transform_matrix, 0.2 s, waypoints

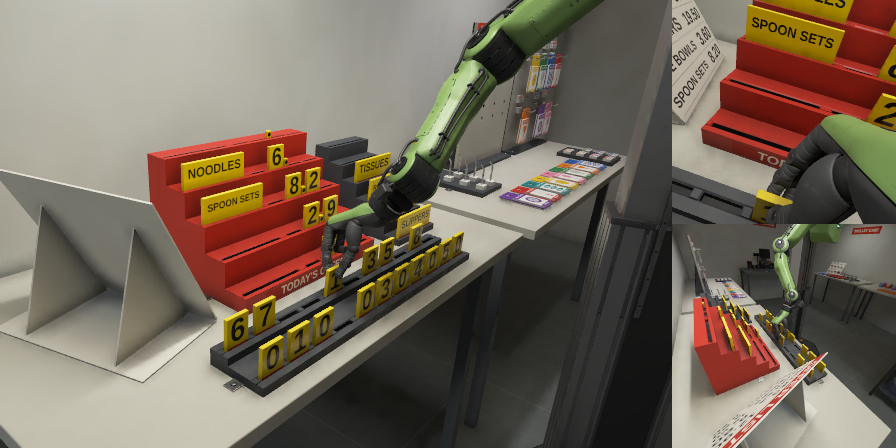R 188 -618 77, 33 -10 -94, -39 -92 -4, 5, tips 15 35 125, 24 55 126, 7 55 126, -10 40 66. Base. Camera 1074 -369 526, -90 -26 -36, -30 95 7
matrix: 0.857 -0.395 0.331 0.188 -0.384 -0.918 -0.101 -0.618 0.343 -0.041 -0.938 0.077; gripper: 0.005; thumb: 0.015 0.035 0.125; index: 0.024 0.055 0.126; middle: 0.007 0.055 0.126; ring: -0.010 0.040 0.066
base: 0.000 0.000 0.000

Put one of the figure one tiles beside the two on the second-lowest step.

matrix: 0.860 -0.394 0.325 0.178 -0.382 -0.919 -0.103 -0.621 0.339 -0.036 -0.940 0.097; gripper: 0.000; thumb: 0.016 0.050 0.119; index: 0.022 0.049 0.123; middle: 0.006 0.049 0.122; ring: -0.010 0.040 0.064
base: 0.000 0.000 0.001
